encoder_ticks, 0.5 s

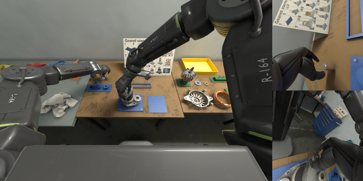R joints 125 -1 -142 99 9 41 70, 382 60 207, 0 0 -100, -64 77 0, 18, tips 12 18 104, 13 61 105, 5 36 62, -8 34 55, -18 32 50. L joints 82 38 -114 71 57 -24 16, 665 253 67, 23 29 -93, -79 62 0, 21, tips 13 -16 104, 13 -63 106, 5 -37 63, -8 -34 56, -18 -33 50. Torso joints 749. Base. Head 0 56. Camera 125 2 627, 56 0 -83, 0 -100 0
3467,2039,434,3174,2150,2518,2843,18,12,18,104,13,61,105,5,36,62,-8,34,55,-18,32,50,2979,2486,746,2851,2698,1779,2231,21,13,-16,104,13,-63,106,5,-37,63,-8,-34,56,-18,-33,50,749,0,0,2048,2048,2686

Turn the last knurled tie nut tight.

3462,2045,441,3174,2134,2517,2856,10,12,22,104,12,54,105,5,36,62,-8,34,55,-18,32,50,2979,2486,746,2850,2698,1779,2231,21,12,-16,104,13,-63,106,5,-37,63,-8,-34,56,-18,-33,50,749,0,0,2048,2049,2684
